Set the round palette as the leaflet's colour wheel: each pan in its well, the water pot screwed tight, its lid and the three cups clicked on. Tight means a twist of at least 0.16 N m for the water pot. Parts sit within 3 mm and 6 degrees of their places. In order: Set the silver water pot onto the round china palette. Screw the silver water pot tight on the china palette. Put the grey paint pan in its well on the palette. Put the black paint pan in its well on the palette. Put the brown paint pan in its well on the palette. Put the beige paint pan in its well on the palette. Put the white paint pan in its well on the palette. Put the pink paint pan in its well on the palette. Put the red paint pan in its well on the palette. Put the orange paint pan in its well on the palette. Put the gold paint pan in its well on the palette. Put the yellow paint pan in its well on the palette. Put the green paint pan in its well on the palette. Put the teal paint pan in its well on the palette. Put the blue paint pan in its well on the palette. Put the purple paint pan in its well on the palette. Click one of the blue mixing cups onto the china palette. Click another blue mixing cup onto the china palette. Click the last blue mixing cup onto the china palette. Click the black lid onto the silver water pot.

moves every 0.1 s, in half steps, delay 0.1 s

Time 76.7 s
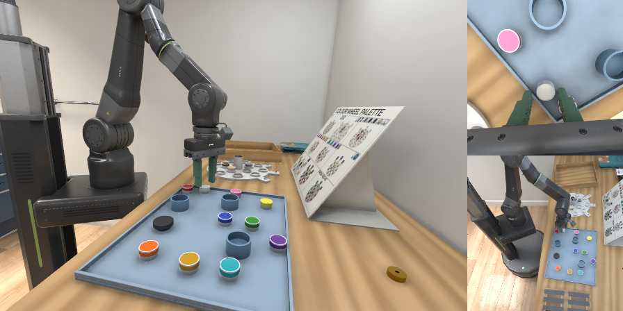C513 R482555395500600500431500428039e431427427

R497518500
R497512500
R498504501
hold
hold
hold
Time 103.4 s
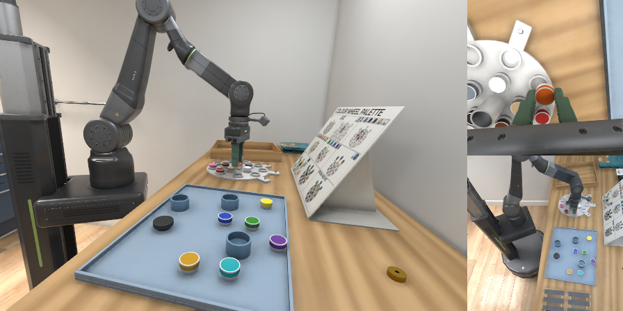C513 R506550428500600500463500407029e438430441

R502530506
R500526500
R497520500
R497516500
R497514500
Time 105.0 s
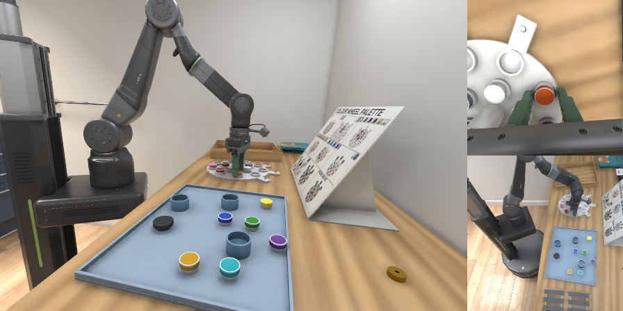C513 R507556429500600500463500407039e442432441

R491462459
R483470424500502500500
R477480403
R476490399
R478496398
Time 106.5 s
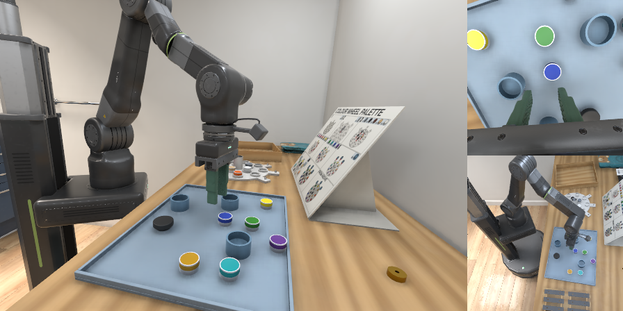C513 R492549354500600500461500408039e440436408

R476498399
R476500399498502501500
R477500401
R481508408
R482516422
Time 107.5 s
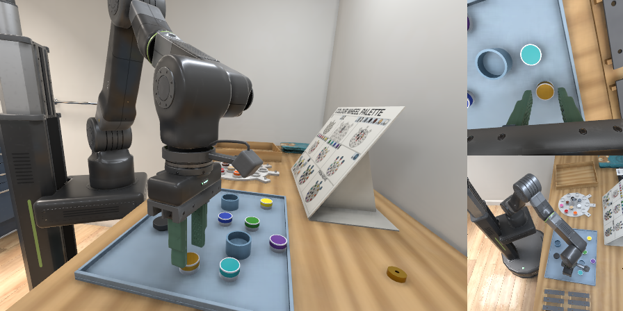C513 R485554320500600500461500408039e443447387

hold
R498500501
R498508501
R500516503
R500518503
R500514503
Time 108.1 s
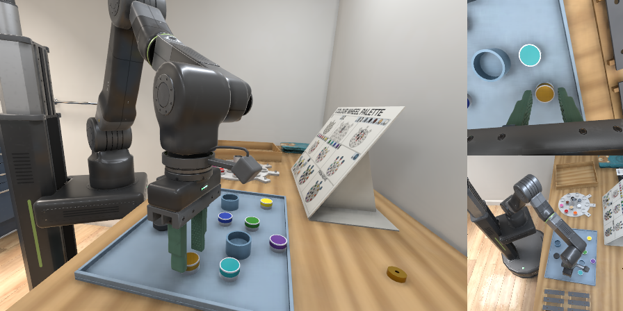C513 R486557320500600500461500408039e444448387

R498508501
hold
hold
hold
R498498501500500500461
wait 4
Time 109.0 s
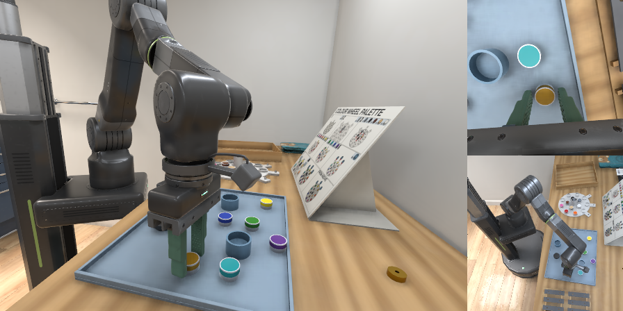C513 R485558320500600500461500408030e444448386

hold
R501490502
R500472503
R498462501
R498464501
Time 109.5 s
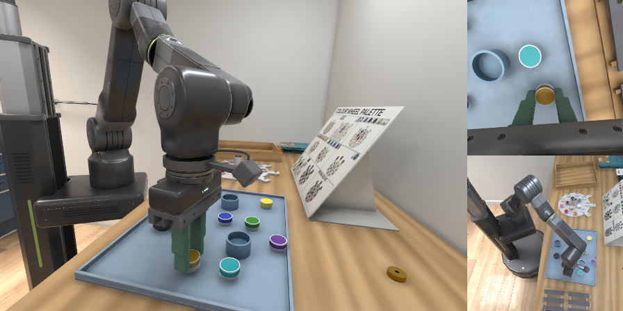C513 R486555321500600500461500408029e443447388

R498476501
R498488501
hold
hold
hold
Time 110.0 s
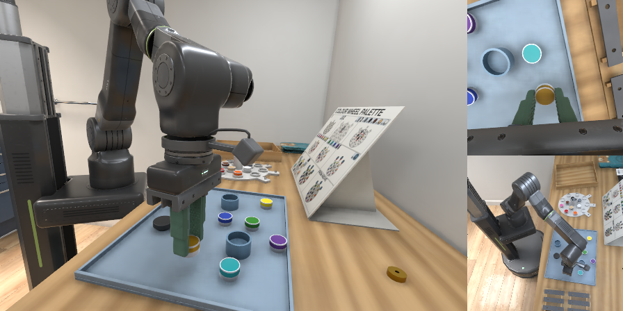C513 R485551320500600500461500408029e442446388

R503486513
R506478531
R518478562
R528486587
R533492599502502499500
R532496602502502499500
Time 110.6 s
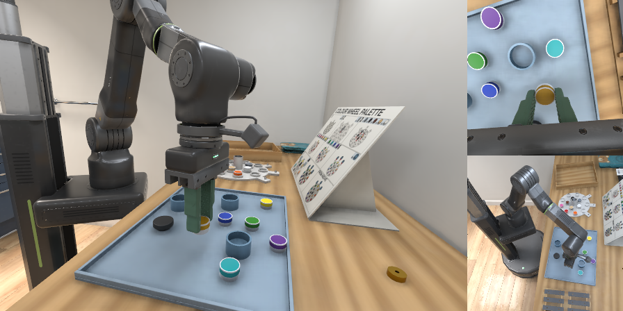C513 R491547337500600500460500408029e441439399

R535500602
R535498602
R534498604
R534498604
R534498604
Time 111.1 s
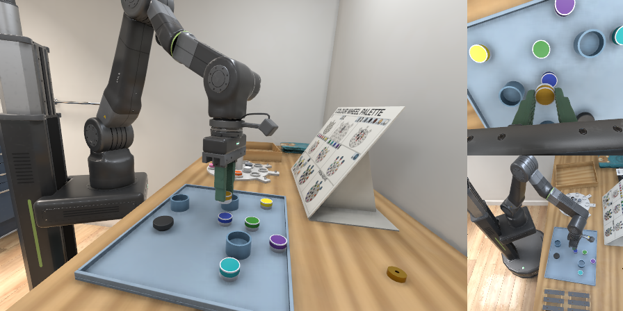C513 R499547362500600500460500408029e442435413

R534498601
R532500602
R532500602502502499500
R534498604
R535498602
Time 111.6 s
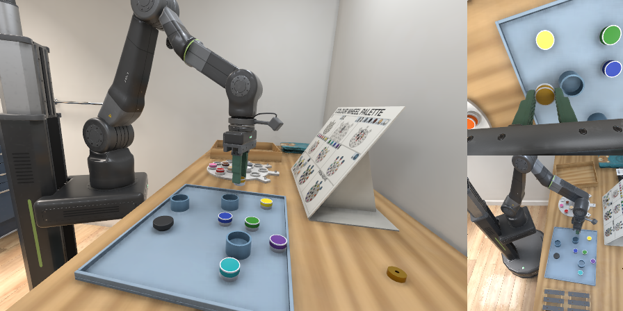C513 R508547389500600500459500409029e443433426

R532498602
R532498602
R532498602
R534500601500502500500
R533502596
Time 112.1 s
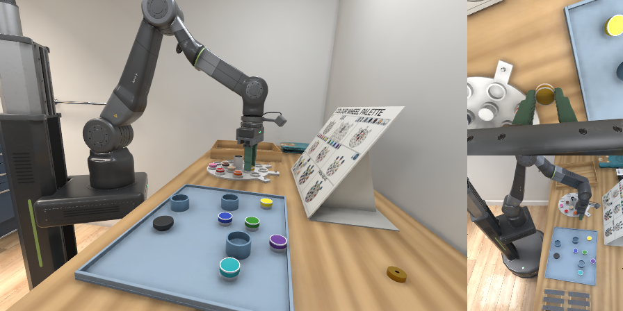C513 R517547416500600500459500409029e445433437

R528504587
R518510565
R512518541
R505526519
R501530504
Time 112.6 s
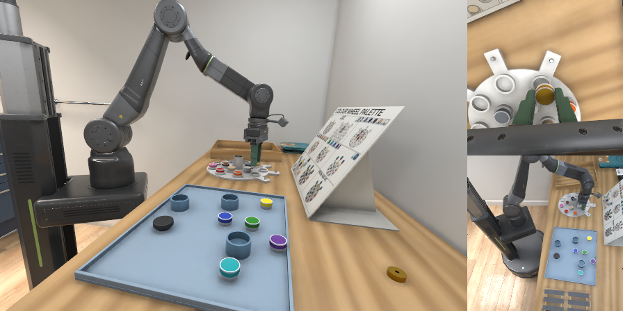C513 R523550434500600499458499409029e450436444

R497526500
R497520500
R498514501
R498512501
hold
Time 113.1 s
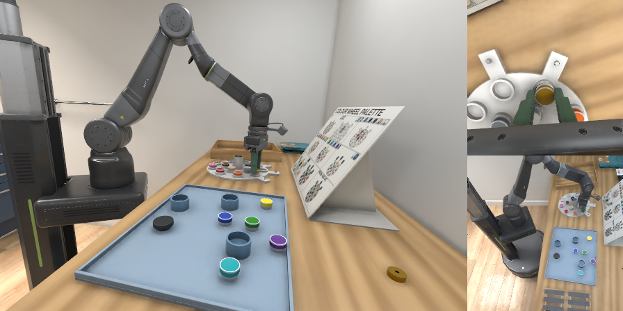C513 R523556434500600500458500409029e453438444

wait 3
R499500498
hold
hold
R497500500
hold
hold
R497500500500500500515
R497500500500500500510
hold
hold
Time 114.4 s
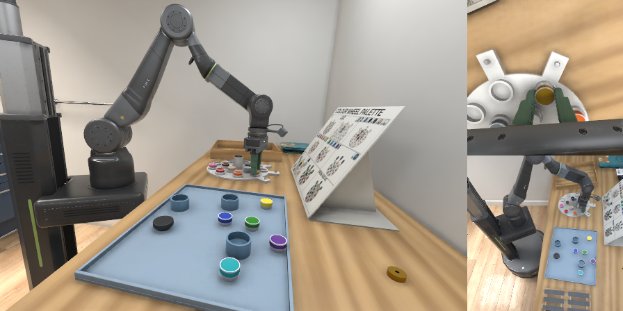C513 R523557434500600500458500409029e453438444

hold
hold
hold
hold
R499488498
R499470496
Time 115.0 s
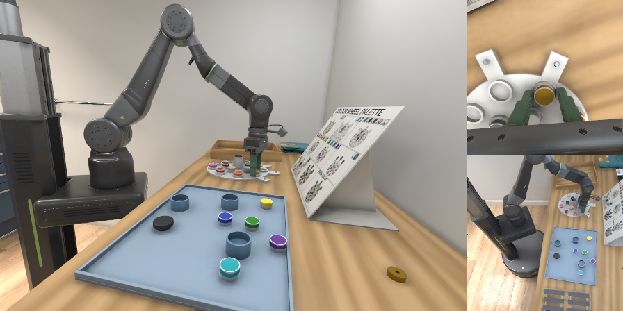C513 R523557434500600500458500409039e453438444

R499462470
R498464430
R499476399500502500500
R499488389
R497496387500502500500
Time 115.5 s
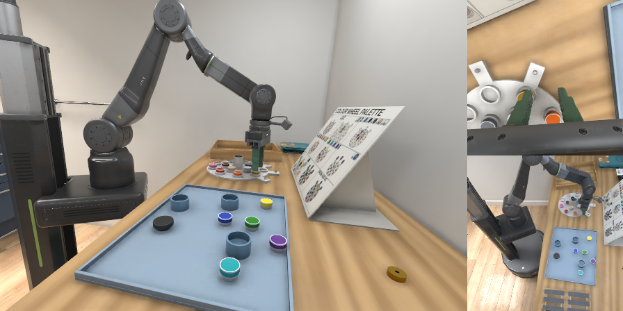C513 R523550418500600500457500410039e451436435

R497498387
R497498387
R496498388
R497502393498502501500
R497510400
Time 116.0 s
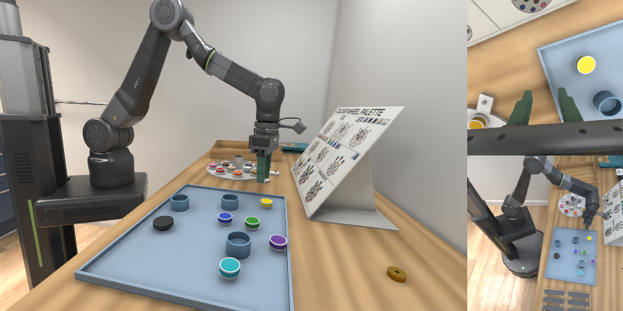C513 R523550388500600501457501410039e455441421

R496518424499502498500
R498520458
R499516486
R498508497
hold
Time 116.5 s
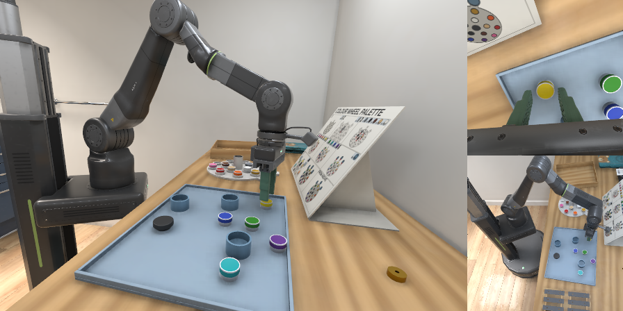C513 R524554374500600500456500410039e458444415

hold
hold
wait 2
R498498504
hold
hold
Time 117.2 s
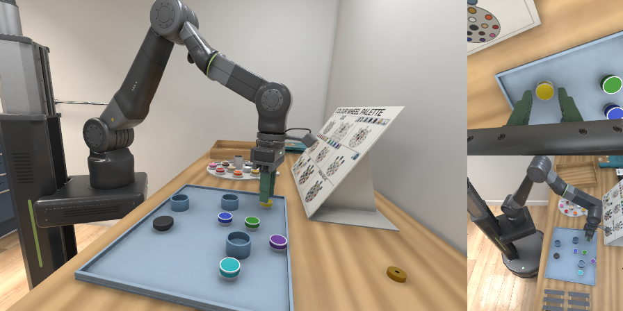C513 R523554374500600500456500410039e457444415

hold
R498508501
R498516501
R498518501
R498514501
hold
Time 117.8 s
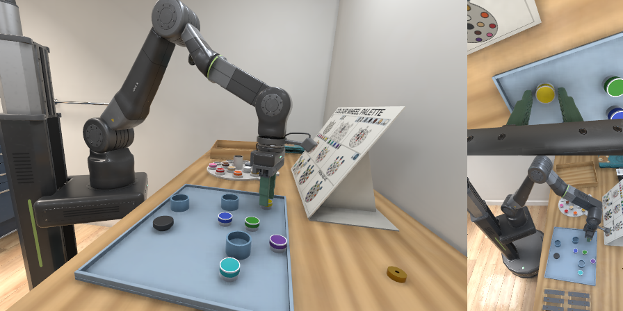C513 R523558374500600500456500410039e459446415

hold
R498498501
hold
R498498501500500500461
hold
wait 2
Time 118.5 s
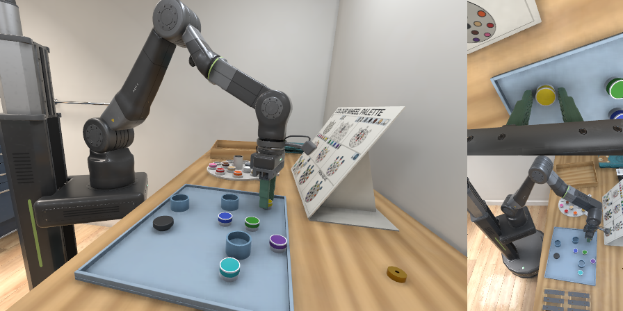C513 R524558374500600500456500410032e459446415

hold
hold
R497496500
R497482500
R498466501
R498462501
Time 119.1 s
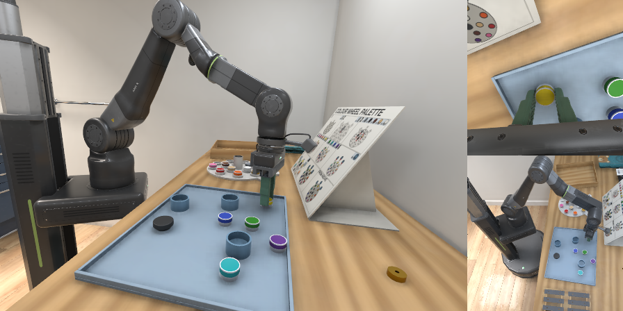C513 R524555374501600500456500410029e458444415

R497468502
R498482501
R498492501
hold
hold
R498486514
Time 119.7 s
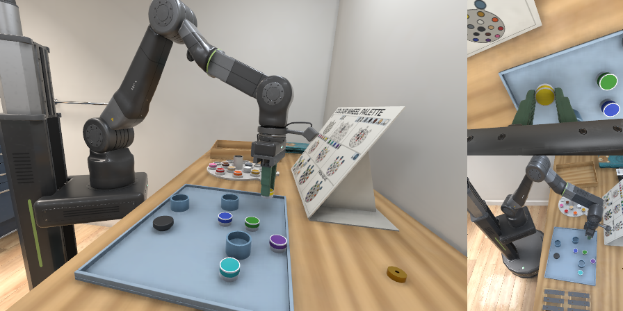C513 R524551374500600500456500410029e456443416

R501476530
R504476563
R508486591500498500500
R510492607
R512496608
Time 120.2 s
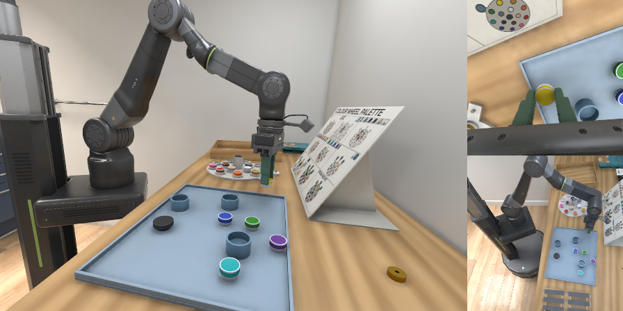C513 R525547392500600500456500410029e453439425

R513498607
R512498608501498502500
R512500608
R512498608502498499500
R512498608
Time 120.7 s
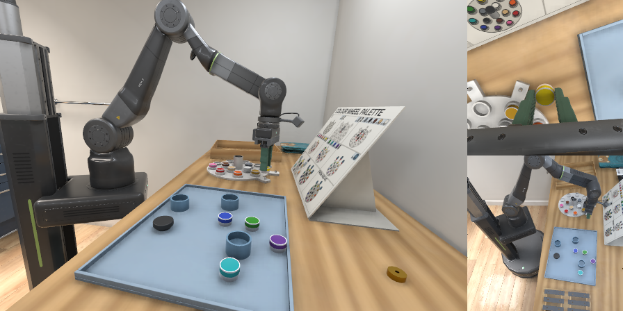C513 R528547418500600500457499410029e453438438

R510498607
R512502603500498500500
R512504595
R507510571
R503518546
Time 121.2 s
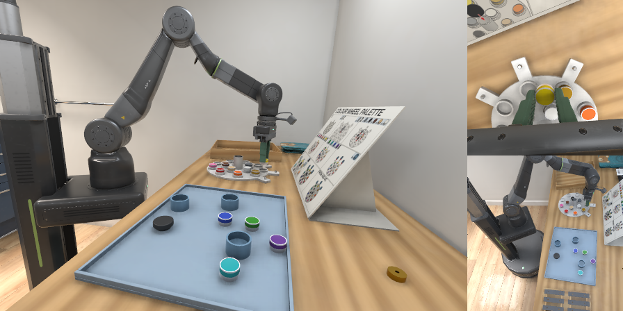C513 R532548445500600499458499409029e454439449

R501526520
R499530506
R499526498
R499520498
R498514501
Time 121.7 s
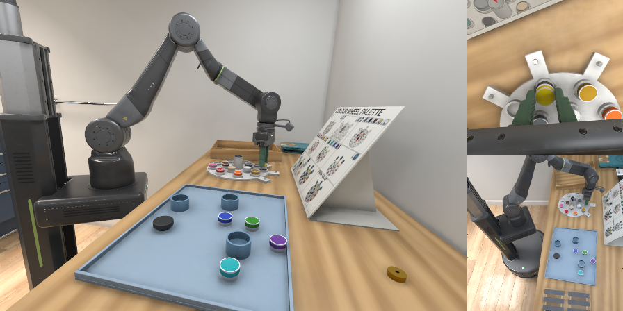C513 R532555449500600500458500409029e457442451

R498512501
R497508500
hold
hold
R497500500500500500514
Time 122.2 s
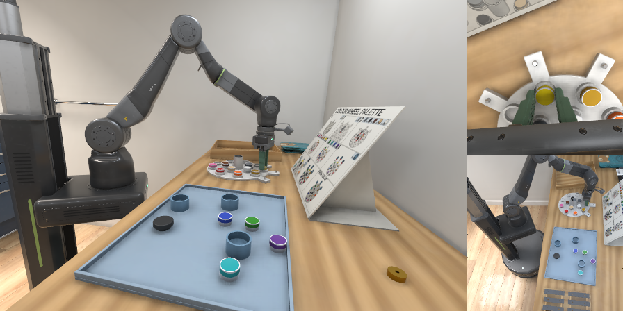C513 R532557449500600500458500409029e458442451

R497500500500500500510
hold
hold
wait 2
R500488500
R500472497
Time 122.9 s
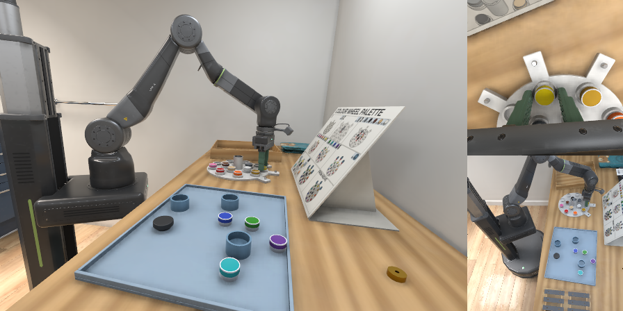C513 R532557449500600500458500409039e458442451

R496462475500498500500
R486464437
R479474409500498500500
R476486399500498500500
R476494396500498500500
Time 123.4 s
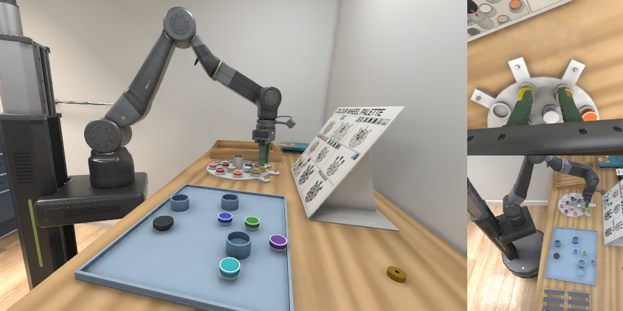C513 R529550435500600500460500409039e453438443

R476498396500498500500
R475500397498496501500
R475498397
R475498395499498498500
R475498395499498498500
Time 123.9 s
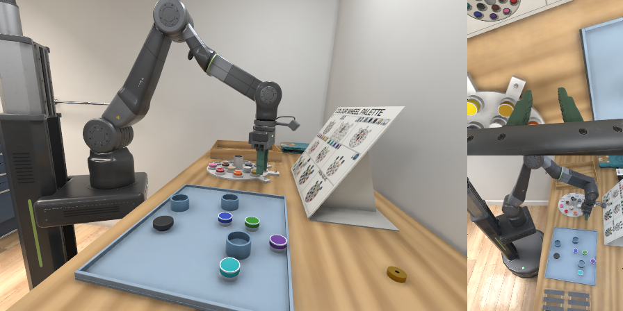C513 R524549407500600500462500408039e452437430

R475498397
R476498399498498501500
R475498397498496501500
R475500397
R476498396499498498500
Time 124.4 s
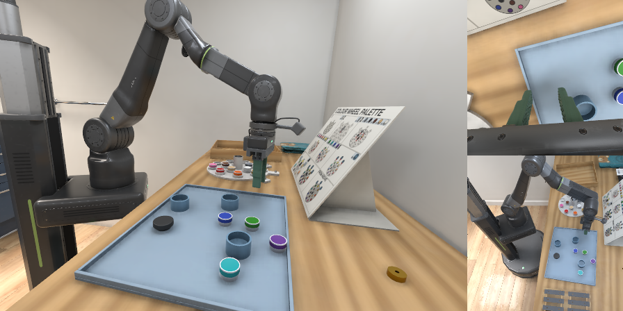C513 R518549376500600500464500407039e452440417

R475498397499498498500
R476504402
R479512412498498501500
R485518436
R490520465
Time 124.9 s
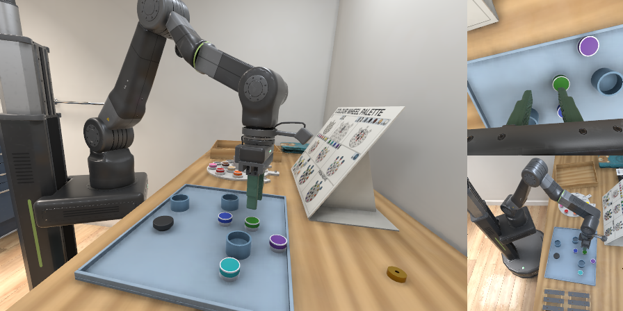C513 R513552352500600500466500406039e453445404

R496516488
hold
R498500501
hold
hold
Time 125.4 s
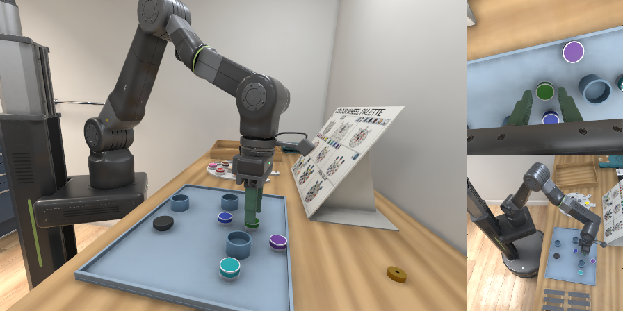C513 R512554350500600500466500406039e454446403

R498508501
R497516502
R497520502
R498514501
R498508501
hold
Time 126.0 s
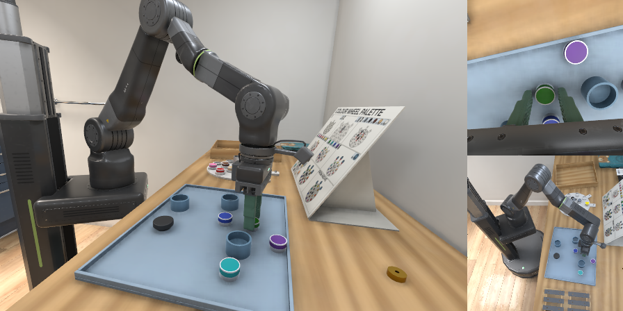C513 R512558350500600500466500406039e456448402

hold
hold
R498498501500498500461
hold
hold
hold
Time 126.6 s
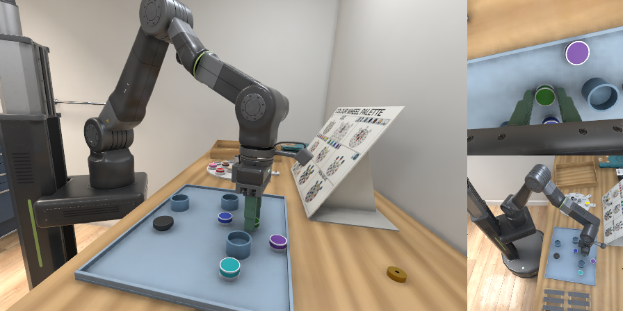C513 R512558350500600500467500406029e456448402

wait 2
R498488501
R498472501
R498462501
R498464501
R498474501
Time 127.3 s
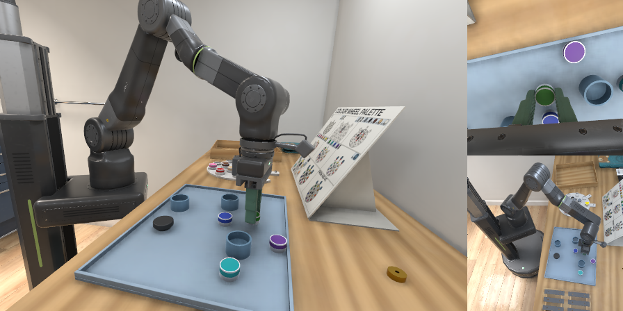C513 R512553350500600500467500406029e453445403

hold
hold
hold
hold
R500488516
R502478534
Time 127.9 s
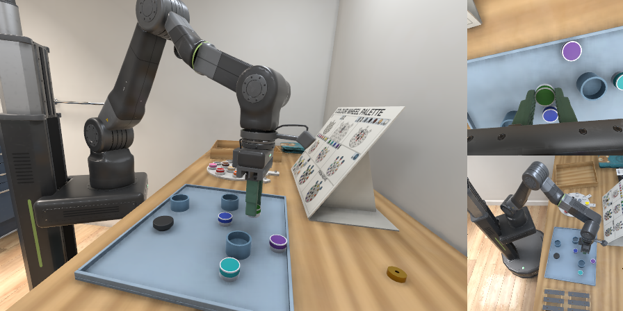C513 R512551350500600500467500406029e453444404

R508478568
R514486596
R516492610
R515496613
R515498613502498499500
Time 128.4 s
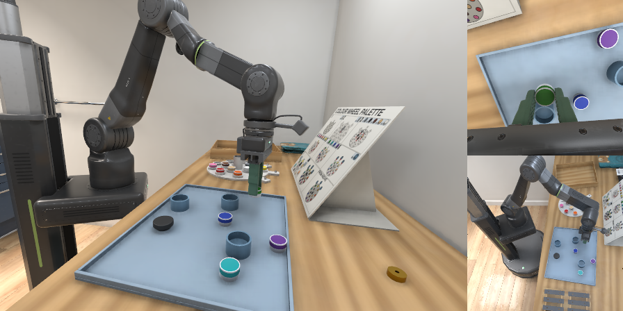C513 R516547375500600499467499406029e450438417

R517498612
R517498612
R517498612
R515500613
R515498613502498499500
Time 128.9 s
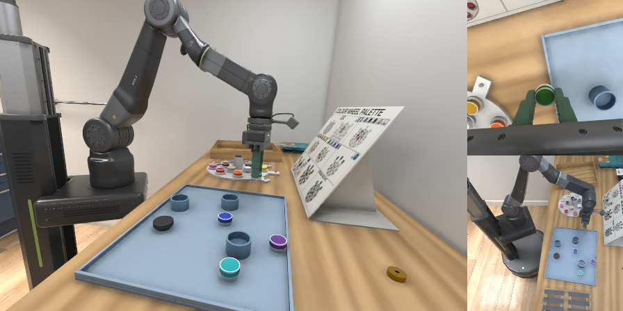C513 R520547402500600499468500405029e449436431

R517498612
R517498612
R517498612
R517498612500498500500
R517498612
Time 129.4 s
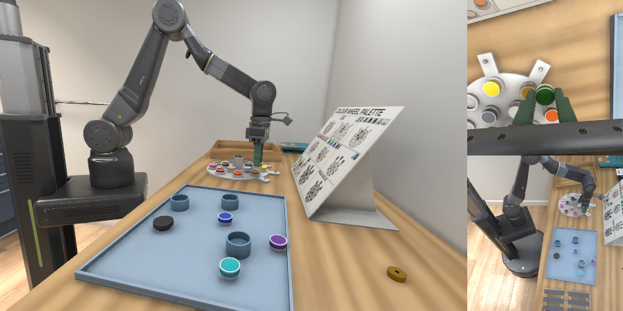C513 R524547432500600500469500405029e449436444

R517498612
R514500608
R514504601503498500500
R512510580
R508516555
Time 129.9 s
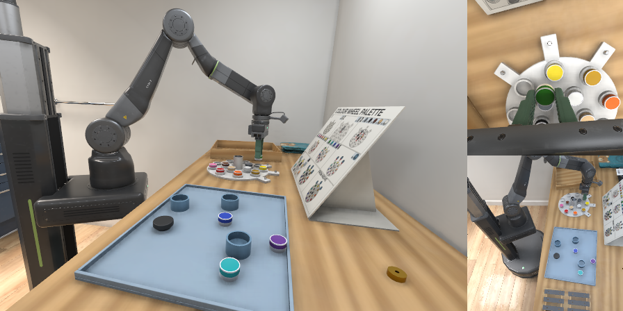C513 R529548460500600500470500405029e452439456

R502524529
R500530510
R498528501
R499522498
R499516498
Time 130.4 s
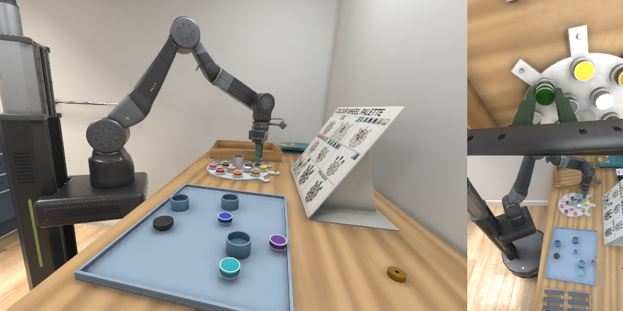C513 R529555466500600500470500405029e455442458

R499514498
R497508500
hold
hold
R497500500500500500514
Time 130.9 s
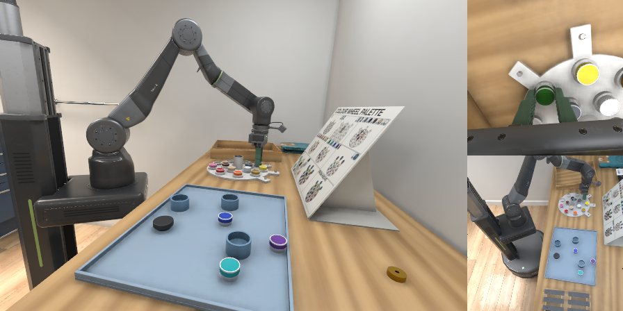C513 R529557466500600500470500405029e456442459

R497500500500500500510
hold
hold
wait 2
R499488498
R499472496
